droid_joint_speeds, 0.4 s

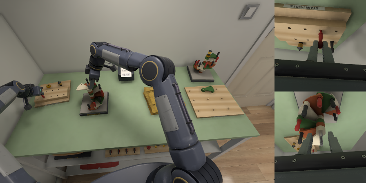R joints -17 62 14 48 -11 67 -56, 617 89 191, 4 40 -92, -99 11 0, 36. L joints 28 57 13 54 -21 31 -19, 728 424 83, 59 -2 -81, 4 100 0, 11. Torso joints 498. Base. Head -15 49. Camera 50 -19 728, 63 -17 -76, -27 -96 0

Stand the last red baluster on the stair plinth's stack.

[0.13, -0.62, -0.38, 0.96, 0.01, -0.66, 0.91, 0.67, -0.19, -0.33, -0.03, 0.30, -0.15, 0.07, 0.34, 0.99, -0.001, 0.000, 0.000, 0.000, 0.00, 0.00]
